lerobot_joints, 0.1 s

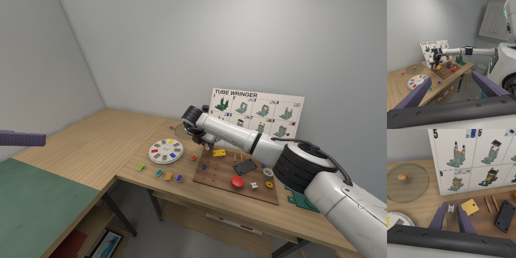R joints 78 -5 -80 55 -136 90 87, 638 -11 47, 44 -24 -87, -48 -88 -1, 33. L joints -29 56 83 127 -39 91 -12, 261 299 341, 44 -82 -38, -80 -54 25, 128. Torso joints 304. Base. Camera 157 9 490, 81 9 -58, 11 -99 0
{"right_j1.pos": 78.0, "right_j2.pos": -4.8, "right_j3.pos": -80.3, "right_j4.pos": 54.9, "right_j5.pos": -135.9, "right_j6.pos": 89.8, "right_j7.pos": 86.9, "right_grip.pos": 26, "left_j1.pos": -28.9, "left_j2.pos": 56.4, "left_j3.pos": 83.1, "left_j4.pos": 127.3, "left_j5.pos": -38.8, "left_j6.pos": 90.6, "left_j7.pos": -12.2, "left_grip.pos": 100, "t1.pos": 304.5, "forward.pos": 0.0, "left.pos": 0.0, "turn_left.pos": 0.0}

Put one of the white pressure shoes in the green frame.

{"right_j1.pos": 77.3, "right_j2.pos": -4.9, "right_j3.pos": -80.7, "right_j4.pos": 54.1, "right_j5.pos": -136.3, "right_j6.pos": 88.7, "right_j7.pos": 86.8, "right_grip.pos": 26, "left_j1.pos": -28.9, "left_j2.pos": 56.4, "left_j3.pos": 83.1, "left_j4.pos": 127.3, "left_j5.pos": -38.8, "left_j6.pos": 90.6, "left_j7.pos": -12.2, "left_grip.pos": 100, "t1.pos": 304.5, "forward.pos": 0.0, "left.pos": 0.0, "turn_left.pos": 0.0}
